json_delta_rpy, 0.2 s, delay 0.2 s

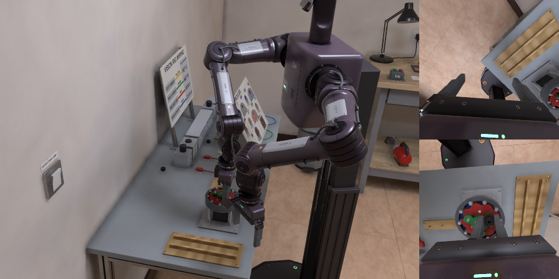R 352 71 138, 0 0 -100, 32 95 0, 22. L 328 322 170, -1 -1 -100, 36 -93 0, 109. Base. Camera 607 1370 1069, -13 -87 -47, -99 13 3

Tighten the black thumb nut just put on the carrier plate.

{"right": {"rotation": {"roll": -0.1, "pitch": 0.0, "yaw": -3.3}, "grip": 0.14}}
